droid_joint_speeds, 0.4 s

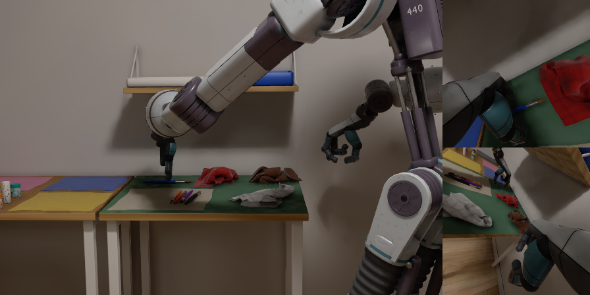R joints -25 59 3 137 20 -55 45, 383 -351 850, 1 0 -100, 100 4 1, 11, tips 24 35 133, 26 81 136, 9 54 93. L joints 65 9 -52 51 50 -50 -11, 884 -40 802, 0 -1 -100, -77 63 -1, 46, tips 21 -14 150, 21 -108 155, 8 -55 93. Torso joints 540. Base. Camera -784 1398 1202, 69 -71 -14, -72 -70 -1

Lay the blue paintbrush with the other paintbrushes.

[0.00, 0.00, 0.00, 0.00, 0.00, 0.00, 0.00, 0.90, 0.000, 0.000, 0.000, 0.000, 0.000, 0.000, 0.000, 0.000, 0.000, 0.02, -0.04, 0.01, -0.10, 0.08, 0.02, -0.14, 0.78, 0.006, -0.026, -0.026, 0.009, 0.034, -0.044, 0.000, 0.000, 0.000, 0.000, 0.000, 0.000, 0.000]
